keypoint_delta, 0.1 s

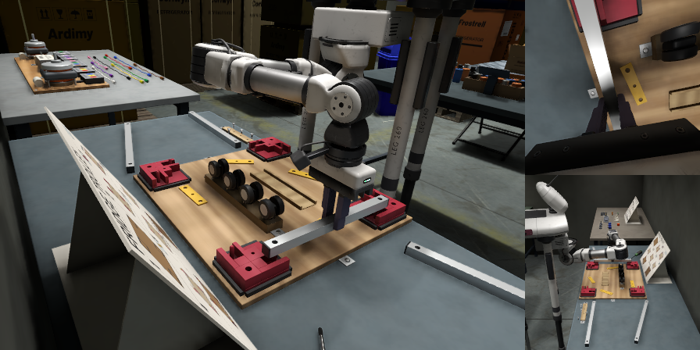R 148 364 554, 0 100 0, -58 0 81, 19. Base. Camera 420, 2 45 89, 100 -5 0

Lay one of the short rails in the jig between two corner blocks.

R500508500489500516511500484 B500500500
